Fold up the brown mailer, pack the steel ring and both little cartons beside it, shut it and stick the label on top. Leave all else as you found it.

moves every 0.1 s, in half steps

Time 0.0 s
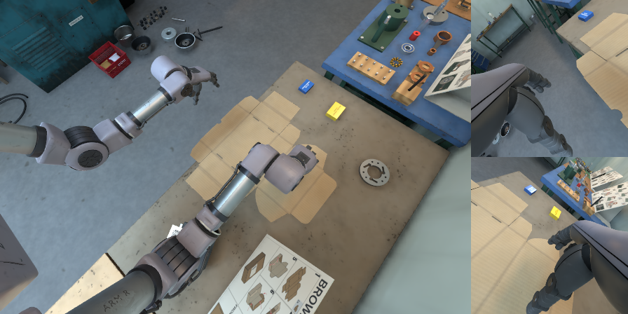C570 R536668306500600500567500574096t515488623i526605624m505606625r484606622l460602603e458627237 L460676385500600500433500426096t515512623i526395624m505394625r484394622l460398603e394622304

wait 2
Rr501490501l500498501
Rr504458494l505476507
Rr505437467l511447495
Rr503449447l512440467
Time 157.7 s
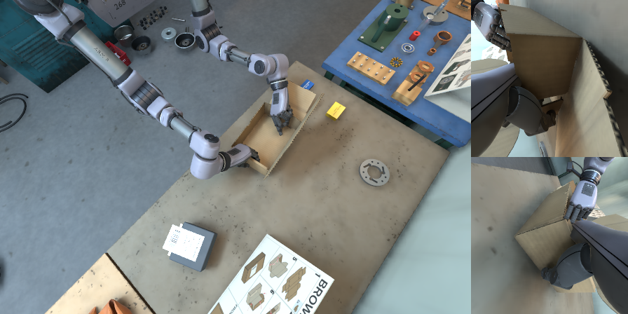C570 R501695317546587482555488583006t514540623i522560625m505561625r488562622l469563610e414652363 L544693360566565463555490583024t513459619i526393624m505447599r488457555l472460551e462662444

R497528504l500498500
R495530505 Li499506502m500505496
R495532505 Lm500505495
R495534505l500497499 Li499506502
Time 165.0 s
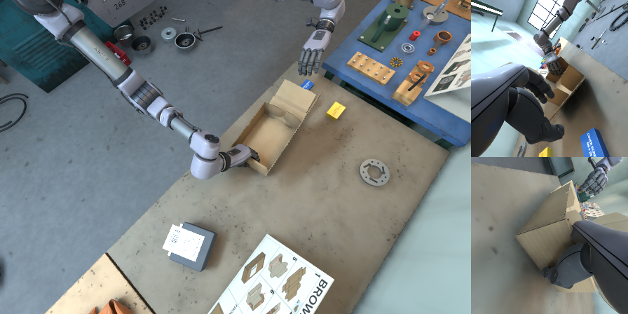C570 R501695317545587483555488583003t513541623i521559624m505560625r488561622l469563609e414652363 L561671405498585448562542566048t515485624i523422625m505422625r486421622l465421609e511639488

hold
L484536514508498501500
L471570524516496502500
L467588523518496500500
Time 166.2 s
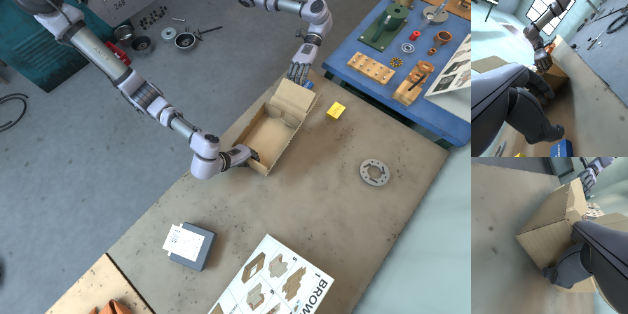C570 R501695317545587482555488583003t513541623i521559624m505560625r488561622l469563609e414652363 L551683403493589454559540570048t515485624i523422625m505422625r486421622l465421609e505646486

L485462462493502505500
L484462454495502505500
L483468452497502504500
L481470448496500503500
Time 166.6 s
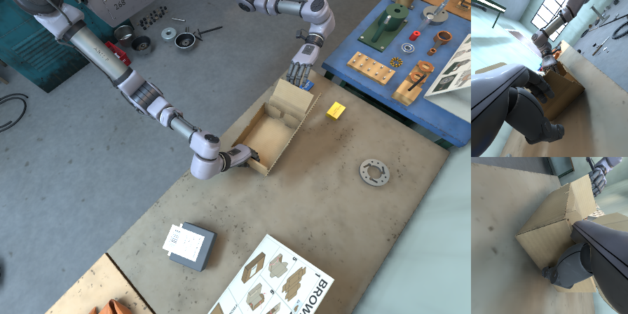C570 R501695317545587482555488583003t513541623i522559624m505560625r488561622l469563609e414652363 L548675393490586451559545567048t515485624i523422625m505421625r486421622l465421609e505647479

L479474446496500503500
L477480447497500504500
L475484447499502504500
L469488448
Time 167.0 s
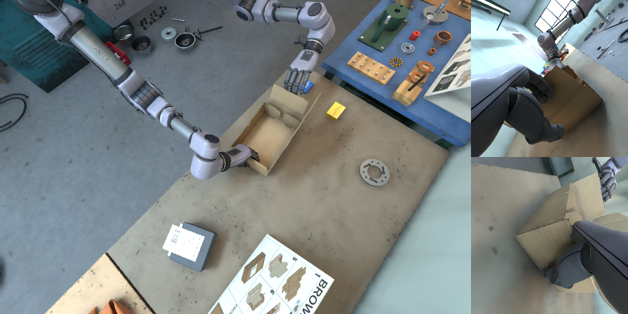C570 R501695317546587483555488583003t513541623i522559624m505560625r488561622l469563609e414652363 L543670381487585449558548566048t515485624i523422625m505422625r486421622l465421609e503649469

L463492448500500502500
L461500451502498500500
L463508450504498497500
L468518460510498497500
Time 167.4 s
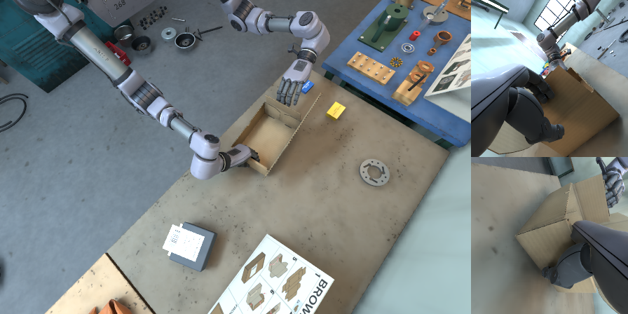C570 R501695317546587483555488583003t513541623i521559624m505560625r488561622l469563609e414652363 L536669369488586450558547567047t515485624i523424625m505422625r486421622l465421609e497653458

L474524469516498496500
L479528477522496495500i500496501
L481530480528496496500i500495501
L486532486530496496500i500495501
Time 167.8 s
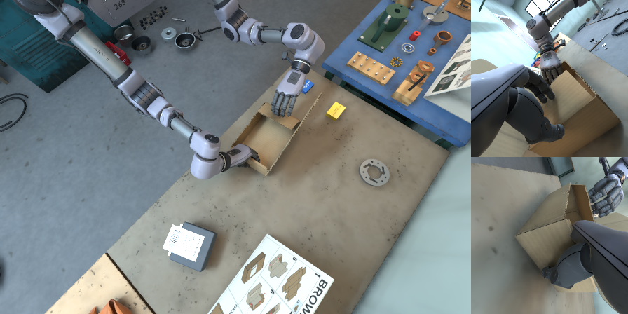C570 R501695317545587482555488583003t513541623i521559624m505560625r488561622l469563609e415652363 L532675363491593463557535574047t515485624i523424625m505421625r486421622l465421609e491654447

L488534489533496494500i500496500
L491540495533496494500i500497500
L494544499531498494500
L496546501529500494500
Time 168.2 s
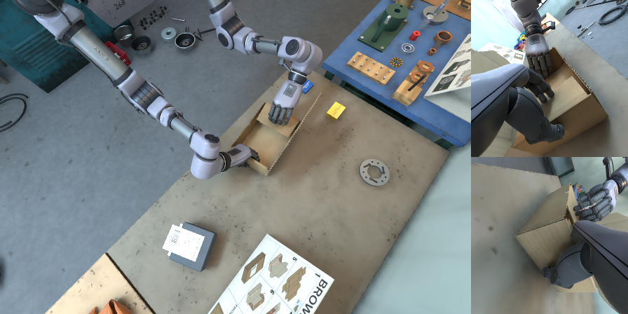C570 R501695317545587482555488583003t513541623i521559624m505560625r488561622l469563609e415652363 L530682362495599485556515581049t515485624i524420626m505421625r486421622l465421609e486652435

L496542501527500494500i500501500
L498526502516500496500i500502500m500501501
L499510504506500497500
hold
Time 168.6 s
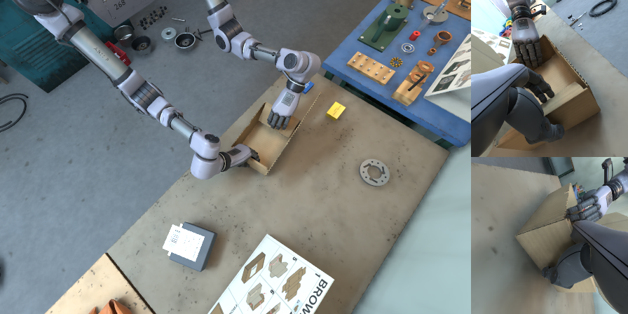C570 R501695317545587482555488583003t513541623i521559624m505560625r488561622l469563609e415652363 L530688362497600497557504582049t515485624i523421626m505420626r486421622l465421609e485650430

Lm500502500
L499504504t500498500i500502500m500501500r500502500l500501500
L499514504504500497500t500495500i500505500r500505500l501505500
L501522506507500495500i500501500
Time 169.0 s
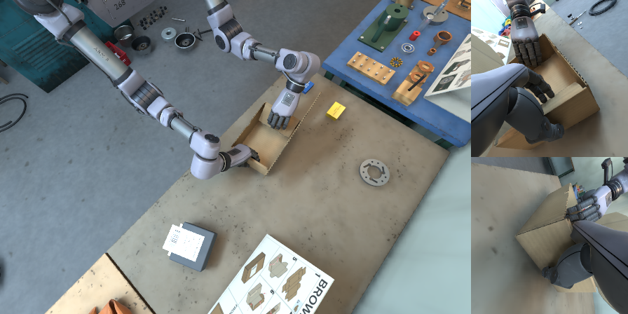C570 R501695317545587482555488583003t513541623i521559624m505560625r488561622l469563609e415652363 L530689362498600498557503582046t515483624i523422626m505421626r487423622l466423609e485650430

L501524506509500493500t500496500r500505500l501505500
L501520508507500495500t500496500r500501500l501505500
L501516510506502497500t500496500i500499500r500499500l501505500
L503510510502504500500t500496500l501505500
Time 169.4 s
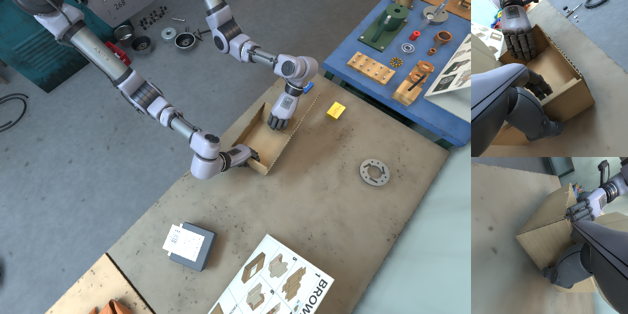C570 R501695317545587482555488583003t513541623i521559624m505560625r488561622l469563609e415652363 L531692363502600503557497582042t515479624i523422626m505421626r487426622l467429609e484650429

L503506510498504502500t500496500l501505500
L504504512495504505500t500496500l501505500
L504502512491504505500t500496500l500501500
L504502514491504507500t500496500
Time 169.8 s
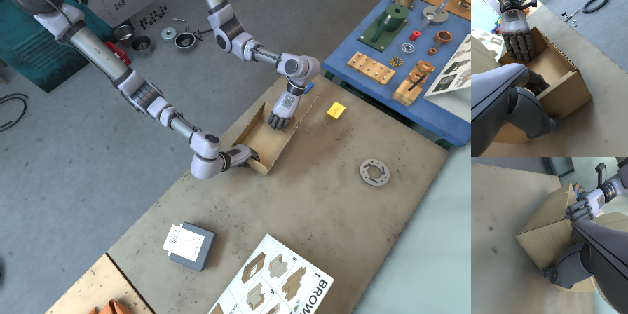C570 R501695317545587482555488583003t513541623i521559624m505560625r488561622l469563609e415652363 L532693364499600499560501580037t515473624i523421626m505421626r487425622l468432610e486650431

L504500514489504510500t500497500
L506500511489504510500t500497500l500501500
L506500511491504507500t500497500
L506498511493504505500t500497500l500501500
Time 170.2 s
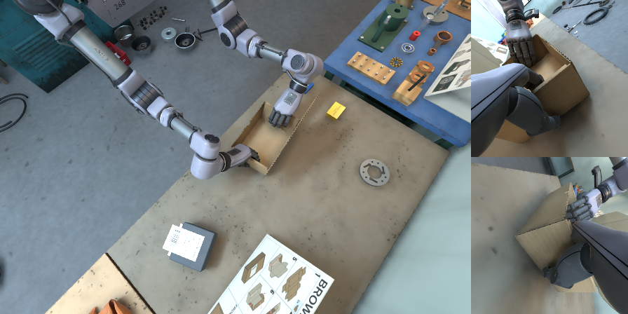C570 R501695317546587483555488583003t513541623i521559624m505560625r488561622l469563609e415652363 L533693366493599492562511577033t515469624i523421626m505421626r487424622l467430610e490650435

L503498510495502505500t500497500
L503500506498500502500
Lt500497500l500501499
L501500504t500497500
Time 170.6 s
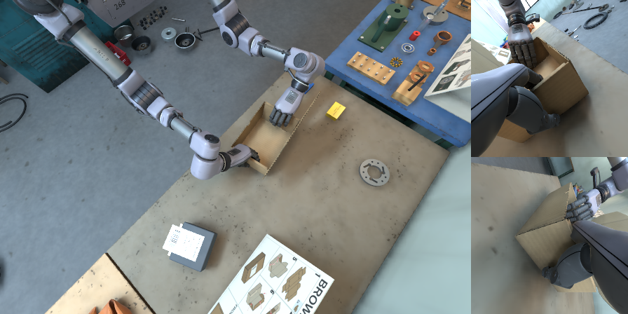C570 R501695317546587483555488583003t513541623i521559624m505560625r488561622l469563609e415652363 L533693366491599490563513576030t515467624i523421626m505421626r487424622l467430610e491650436

Lt500497500
Lt500497500l500501500
Lt500497500l500500501
Lt500497500
Lt500496498i500504499m500503499l500498500
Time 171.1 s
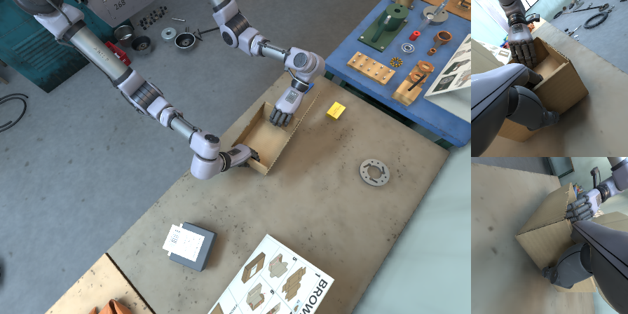C570 R501695317546587483555488583003t513541623i521559624m505560625r488561622l469563609e415652363 L533693366491599490563513576027t515463625i523420626m505421626r487424622l467429610e491650436

L499500504t502481492i499512498m500507498r500503499
Lt504469483i498520496m500511497r500505499l500499499
Lt505466481i498522496m500512497r500506499
hold
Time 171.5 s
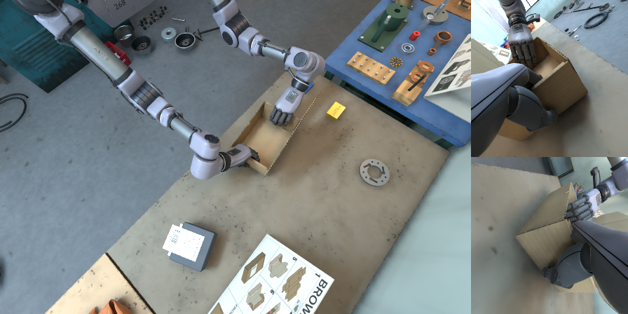C570 R501695317546587483555488583003t513541623i521559624m505560625r488561622l469563609e414652363 L533693367491599490563513577020t515459623i523424625m505424625r487426621l467428609e491650436

Lr500506499
hold
Lt506467482i499518495r500505499l500503500
L498500502498500500500
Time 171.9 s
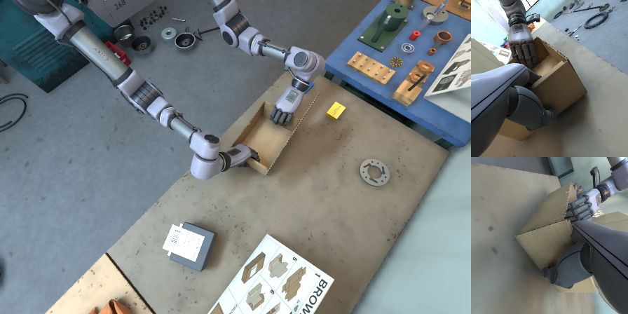C570 R501695317546587483555488583003t513541623i521559624m505560625r488561622l469563609e414652363 L533693367491599490563513577015t515458623i523427625m505428624r487429621l467428609e491650436

L501500504496500503500
L501500506i499517496m500507499r500504500l500502500
L501498504496500503500
Li499517496m500508498r500504500
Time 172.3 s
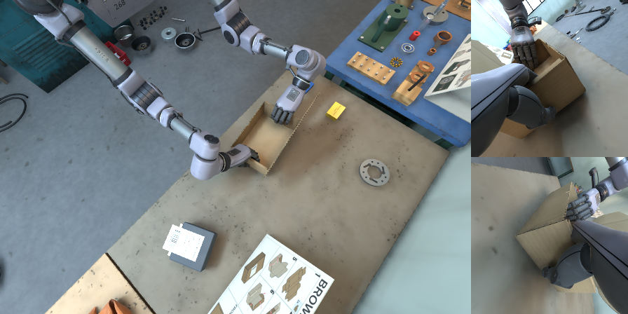C570 R501695317546587483555487583003t513541623i521559624m505560625r488561622l469562609e414652363 L534693368489599487563517576009t514454622i523429624m505430624r487431621l467431609e492650438

Lt506471483r500505499l500501500
hold
Lt507471483i499515496r500504499l500502500
Ll500502500
